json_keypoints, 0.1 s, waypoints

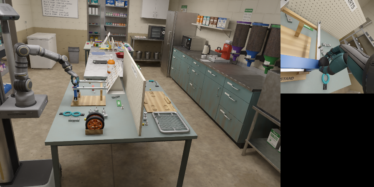R 419 124 210, -1 1 -100, 83 -56 -2, 27, tips 12 18 104, 18 58 105, 3 57 105. Base. Camera 634 -1554 831, 19 90 -38, 98 -18 8
{"arm": {"points": [421.0, 123.2, 329.6, 399.8, 137.3, 210.0, 438.8, 110.8, 209.3], "thumb": [12.5, 17.7, 104.3], "index": [18.2, 58.3, 104.9], "middle": [3.2, 56.7, 105.4]}, "base": [0.0, 0.0, 0.000]}

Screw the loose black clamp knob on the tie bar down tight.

{"arm": {"points": [418.9, 125.3, 329.6, 416.4, 141.1, 209.5, 421.4, 108.1, 209.8], "thumb": [14.4, 34.4, 100.2], "index": [17.5, 47.2, 102.0], "middle": [3.7, 50.5, 103.3]}, "base": [0.3, 0.8, -0.001]}
